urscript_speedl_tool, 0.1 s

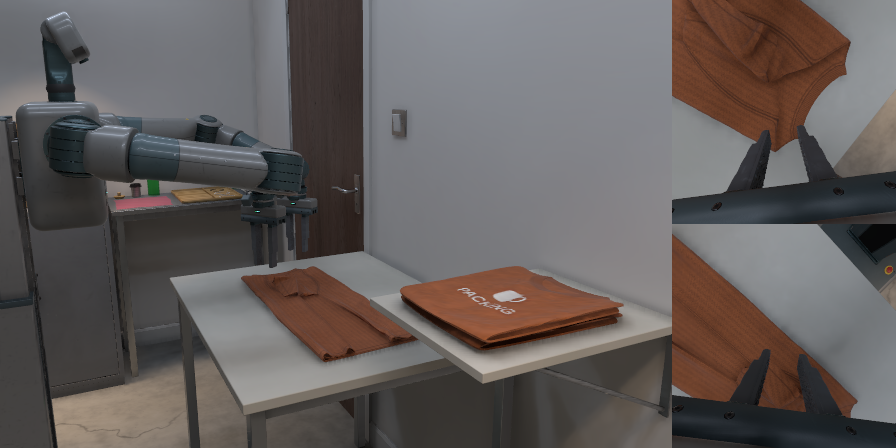R -210 487 1635, 0 100 -1, -85 0 52, 42. L -134 518 1906, 0 100 0, -91 0 42, 41. Base. Camera 1411, 0 23 97, 100 1 0

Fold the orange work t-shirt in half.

speedl(in_tool([-0.088, 0.171, 0.023, 0.01, 0.03, 0.56]), a=5) # right
rq_move(171) # right
speedl(in_tool([-0.036, -0.015, 0.020, 0.03, 0.00, 0.56]), a=5) # left
rq_move(174) # left
set_base([0.000, 0.000, 0.00])
